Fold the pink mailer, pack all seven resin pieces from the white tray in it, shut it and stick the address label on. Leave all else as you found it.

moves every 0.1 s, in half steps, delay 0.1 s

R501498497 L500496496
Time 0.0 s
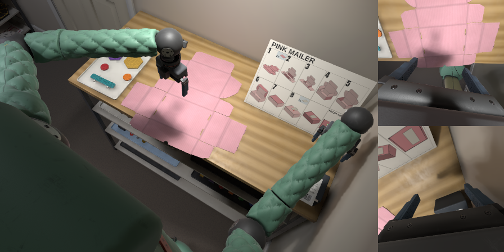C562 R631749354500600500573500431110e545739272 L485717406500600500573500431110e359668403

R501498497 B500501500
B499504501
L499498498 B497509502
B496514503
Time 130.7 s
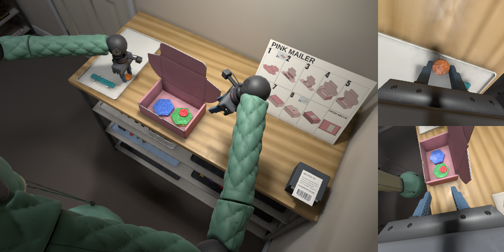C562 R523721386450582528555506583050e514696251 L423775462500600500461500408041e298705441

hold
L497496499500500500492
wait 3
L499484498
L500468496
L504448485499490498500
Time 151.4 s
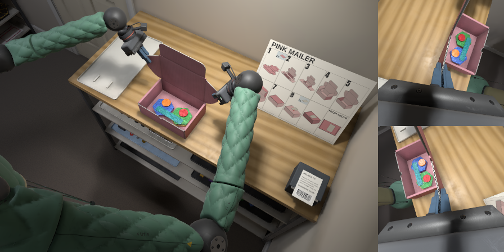C562 R524732405458582540571502570002e509704262 L457732449553582480468498405002e306713435

R469500482505566496500 L494500465505436496500
R465504484507566496500 L497502466505436493500
R464504486509566496500e456544461 L500504464507436492500
R463506487510566497500 L502504463506438490500
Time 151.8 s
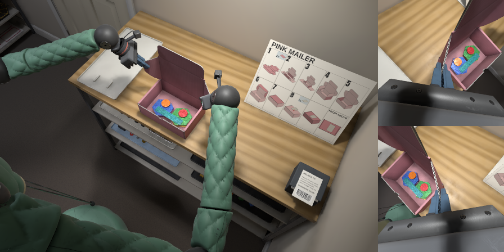C562 R518732401485581557596498528002e504708246 L456732442558581510515502401002e303722426

R461508493513564498500 L504504462507440488500
R459508493516564497500 L505506464508438485500
R460508495519564497500e398596514 L507506465509440482500
R461510497521562498500e379604526 L507508465510440480500
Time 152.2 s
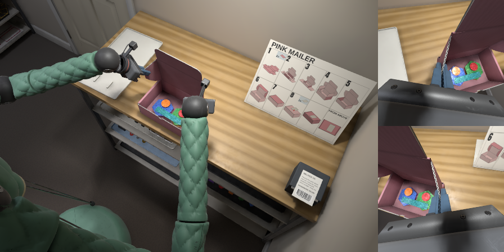C562 R511734398517575564598495480002e491721241 L457734435552575541558505418002e309735410

R465512497525552497500e380592523 L507510468512450479500
R469516495529544495500 L504514471515460477500
R476518492530526490500 L497518475520476477500
R482522486531512485500 L491520478524488477500
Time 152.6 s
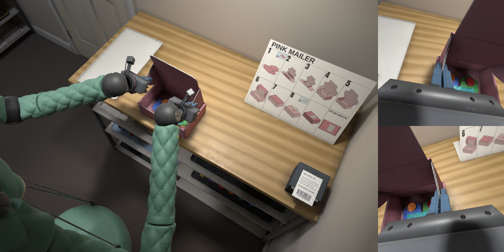C562 R505737397544563564582501443002e466741243 L458736429542563565584500446002e316744393

R487524482531502481500 L486522480528500480500e459512484
R489528483529498477500 L486524485531504482500e453508494
R489530483526496476500 L485528487531506482500e455506495
R492528484526494476500 L486526489531506482500e460504495
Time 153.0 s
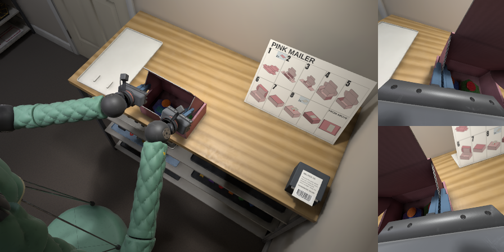C562 R502742394553542574580503440002e448747233 L456742425547542577586497449002e308748387

R493528486524494477500 L486526489531506485500e465502497
R494526487523494478500 L487524491530506488500
R496518491516496483500 L490516494522506491500
R497512495508498489516 L494510496514504493500
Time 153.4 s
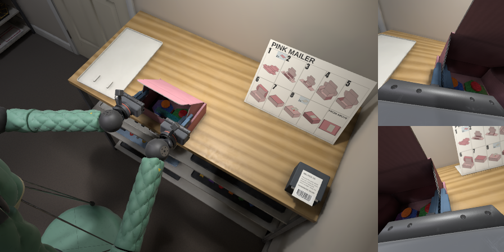C562 R501747391554518582583500445002e431750227 L454747423555519582583501444002e299749387

R498506496504500494500 L496504497
hold
hold
hold
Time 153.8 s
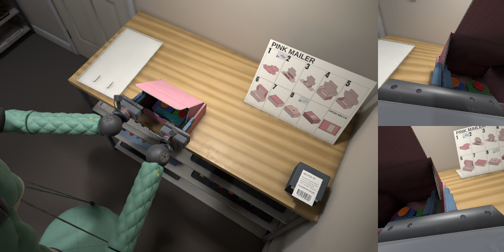C562 R501750391554512583584498446018e425752228 L454749422556512582582502443002e297749386

hold
R490494489
R481492476500500500503
R475482454495500504500
R476466438490500507495
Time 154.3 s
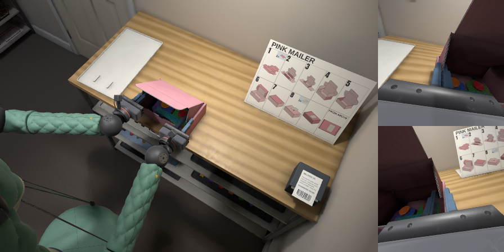C562 R499749388554512583584498446018e423751225 L454749422556513582582502443002e297749386

R491442436481500511500e576454432
R502420441471502519488e622440445
R511400463465502524500e666432479
R514394487462500527500
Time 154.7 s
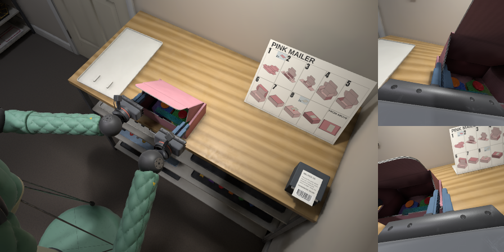C562 R497736374553531579584499445008e446738210 L454749422556513582582502443002e297749386

R506390508462500527500e647460573
R494400523461502526492e579512629
R471422541463502525500e517554676
R449442556465500524500e490560703
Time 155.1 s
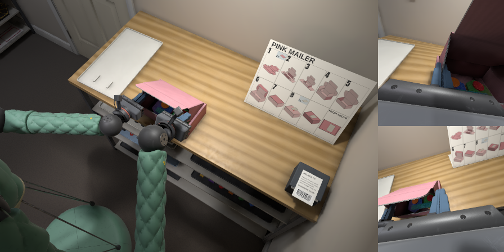C562 R499717375546557568583500445000e464735223 L454749422556512582582502443002e297749386

R432464567469500522500e495538694
R419484575471500519500e499518676
R415506573478500515500e490510634
R421522557
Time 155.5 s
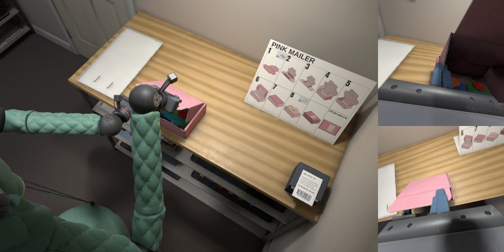C562 R486710389535578552583500445000e463744261 L454749422556513582582502443002e297749386

R434532530
R456532501502500499500
R471532485505500497500
R480532481506500495500
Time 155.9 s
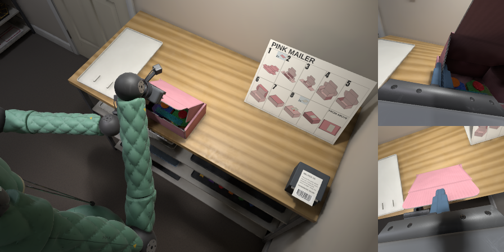C562 R473717396533581549583500444000e457747268 L454749422556513582582502443002e297749386

R484534481508500494500
R488538486510500493500 L498498501500500500500
R491542491512500492500
R495544498513500491500
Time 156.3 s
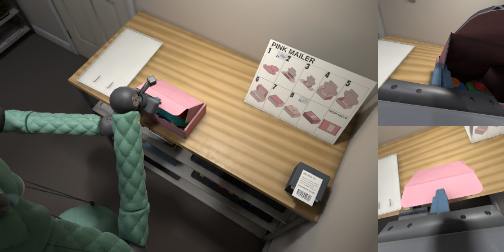C562 R470724393536576554583500444000e452749257 L454749422556511582582502443002e297749386

R500544504513500491500
R504544509513500491500
R510540515513500491500
R513534522515500490500
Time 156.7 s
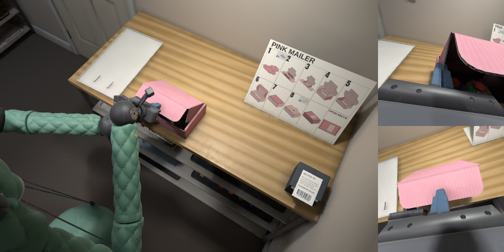C562 R471734394541567562583500444000e446750245 L454749422556512582582502443002e297749386

R514524524515500490500 L497496499
R512516521512500492500
R504502509508500494500
R496486497
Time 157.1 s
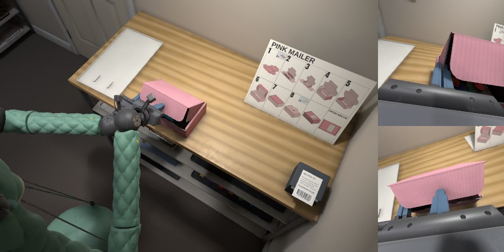C562 R473739398545559567583500444000e444750243 L454749423556512582583502444002e297749386

R492474488
R488466486e512498503
R489466487
R494474492
